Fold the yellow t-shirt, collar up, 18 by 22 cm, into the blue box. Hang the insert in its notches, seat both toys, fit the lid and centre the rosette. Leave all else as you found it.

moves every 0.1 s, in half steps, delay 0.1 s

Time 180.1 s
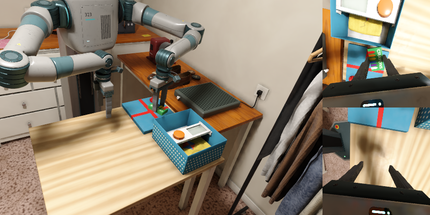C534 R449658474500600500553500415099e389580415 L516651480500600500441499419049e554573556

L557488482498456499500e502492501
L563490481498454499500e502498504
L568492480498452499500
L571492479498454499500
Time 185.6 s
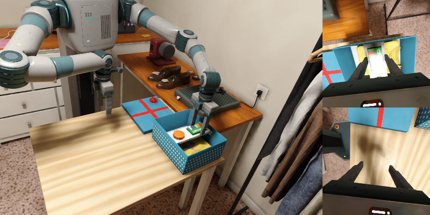C534 R449658474500600500553500415099e389580415 L563661458500600500553500415064e542580540

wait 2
L498494503
L498488503498500499504
L498476503
L500466503498500499508
L499460504500500500500
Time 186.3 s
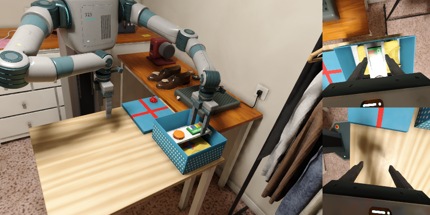C534 R449658474500600500553500415099e389580415 L563659458500600499553499415075e543579541

L500456507500500500510e502476497
L499454512e507470500
L498452516500500500505
L496456519
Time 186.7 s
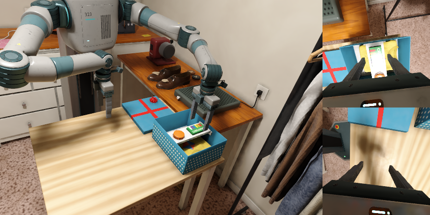C534 R449658474500600500553500415099e389580415 L563653458501600499553499415085e545574542

L496462519
hold
L499488509
hold
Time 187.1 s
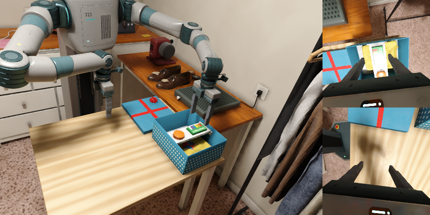C534 R449658474500600500553500415099e389580415 L563647461501600499553499415090e548571545

hold
hold
R502498504 L496498517
R507498507 L491498530499500502503
R512500511 L486498551
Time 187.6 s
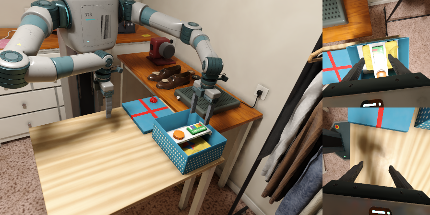C534 R449658474500600500553500415099e389580415 L563646461500600500553499415090e548570546

R517500514 L482500566
R520500517 L478500583
R525500520501500498500 L474500592500500503503
R528504523 L470502604e540502595
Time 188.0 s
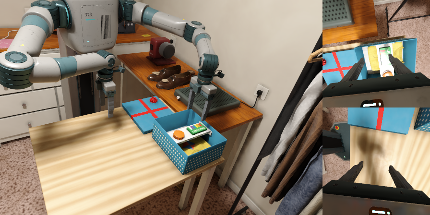C534 R451658476500600500553500415099e393581415 L560647471500600499553499415093e554571557

R531506525 L467502612500500503503e538498598
R535506527501500498500 L465504615500500503500e534498600
R537506527 L463504614
R539508528502500497500 L461506610499500504500
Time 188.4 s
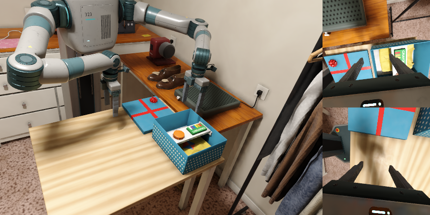C534 R457659480501600501553500415099e399583417 L555647489500600498553499415099e561570575

R539510528 L459510609
R540512531501500496500 L459518606499500504500
R543514533 L459526606
R543518533501500496500 L458538600501500506500
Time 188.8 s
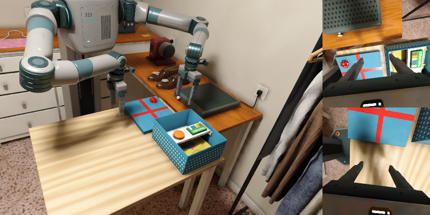C534 R463661484502600502553501415099e407585419 L549648505499600497553498415099e565572593

R544522531 L461546593e501520574
R542526530502500497500 L465558580e498526565
R539530528 L468568568500500503500e496528551
R532538528 L472582556
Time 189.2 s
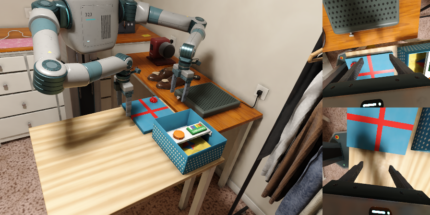C534 R471664489504600502553500415099e415589423 L543655522497600497553499415099e565575607

R527542524 L479588544
R518546516 L485584528
R509550511 L490574515
R504550505e503524510 L492560504
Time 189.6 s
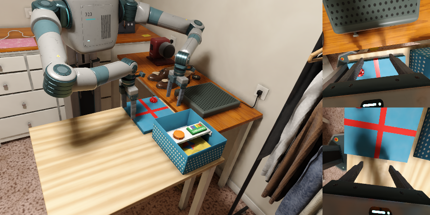C534 R477672494504600503553500415099e420594428 L538671532495600497553500415099e564582613

R499548504e500526510 L494548498
R500542503e500522507 L494538498
R498534503 L494528498
hold
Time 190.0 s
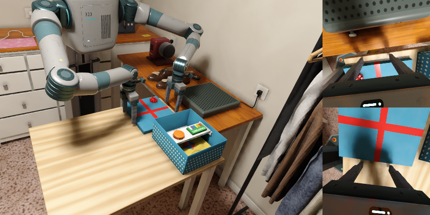C534 R478680495504600503553500415099e421599429 L537681532495600497553500415099e563587612

R497508500 L496504499
hold
hold
L497498500
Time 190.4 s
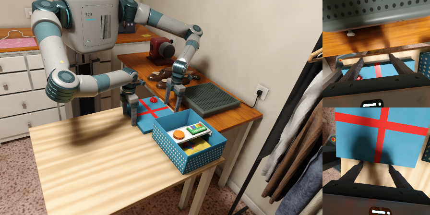C534 R478683495504600503553500415099e420600430 L537683532495600497553500415099e563588611

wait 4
L497498498
R496498499
hold
hold
hold
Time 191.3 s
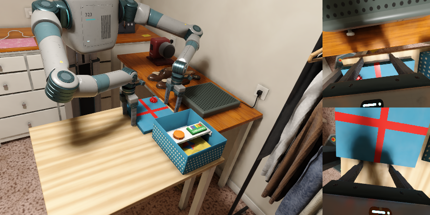C534 R477683495504600503553500415099e420600430 L537683532495600497553500415099e563589611

hold
R499498502 L496498499
R502498501 L494498498
R503500502 L492498497
R503500502 L492498497
R502500504 L491500496
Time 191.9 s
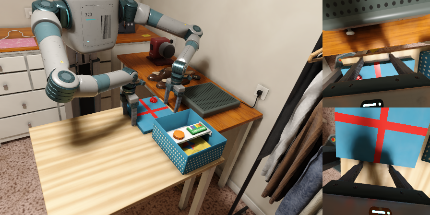C534 R478683495504600503553500415099e420600430 L536683531495600497553500415099e563589610

R502500504 L491500496
R502500504 L491500496
R503500502 L491498496
R503500502 L492498497
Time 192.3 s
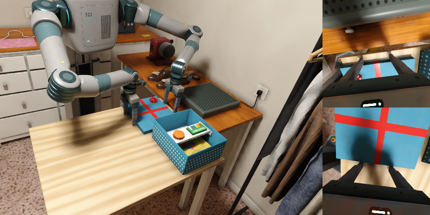C534 R479683496504600503553500415099e421601430 L535683530495600497553500415099e563589609

L492498497
hold
R502498504
hold
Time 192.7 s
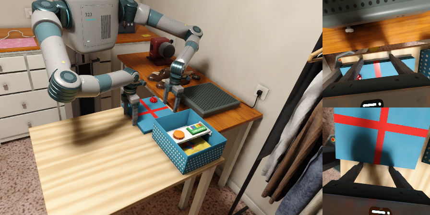C534 R479684496504600503553500415099e422601431 L535683530496600498553500415099e563589609

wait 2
L492498497
R503498502
L491498496
R505496503
L491496496
R504492505 L491494496
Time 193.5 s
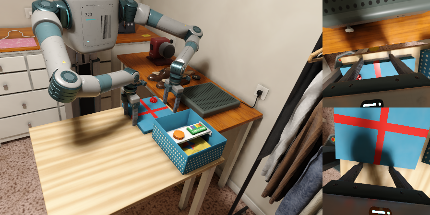C534 R479684496503600502553500415099e422601431 L535684530496600498553500415099e563590608

R504488505 L491490496
R504484505 L491484496
R505480503 L491480496
R503478502 L491476496
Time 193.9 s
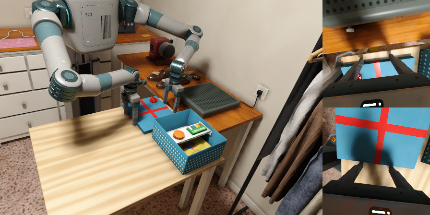C534 R479682496503600502553500415099e423600431 L535682530497600498553500415099e563589609

R503478502 L491478496
R503480502 L491480496
hold
R504490505 L492492497
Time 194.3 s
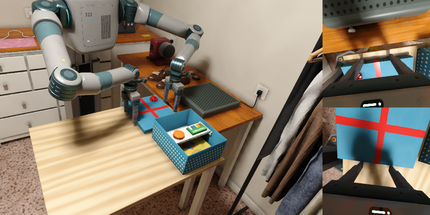C534 R479679496503600502553500415099e423599430 L535679530497600498553500415099e563588609

hold
hold
hold
L491496496
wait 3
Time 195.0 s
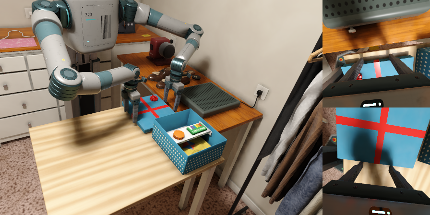C534 R479679496503600502553500415099e423598430 L535679530497600498553500415099e563587609

hold
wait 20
R503500502 L491502496
R503504502 L491504496
R503508502 L491508496
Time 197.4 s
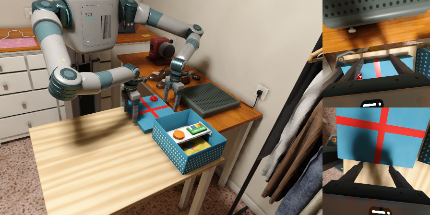C534 R479679496503600502553500415099e423598430 L535679530497600498553500415099e563587609

R504508505 L492508497
R504506505 L491508499e499502494
R502506504 L491506499e499502494
R500504503502500494500 L492504497497500505500e500498500
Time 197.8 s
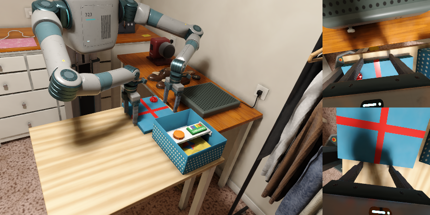C534 R479681496503600502553500415099e423599431 L535680530497600498553500415099e563588609

R497504500503500492500 L496504499495500507500
R496504499505500489500 L499504502494500508500
R492504497507500490500 L502504504494500508500
R492508497507500490500 L502506504493500510500
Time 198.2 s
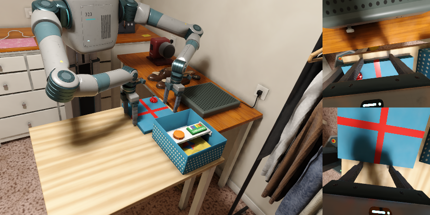C534 R479682496507600504553500415099e420600430 L535682530493600496553500415099e563588610

R495510497506500492500 L502508501493500510500
R497510500507500490500 L498510499493500510500
R499508502505500489500 L497508500494500508500
R499506502 L496504499495498507500
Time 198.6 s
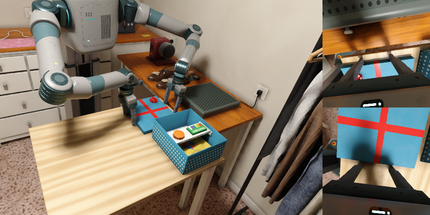C534 R479683495511599507553500415099e415602428 L535683531488599492552500415099e562588614

hold
R500500503 L494500498499500502500
R500498503 L494498498
R504498505 L492498497
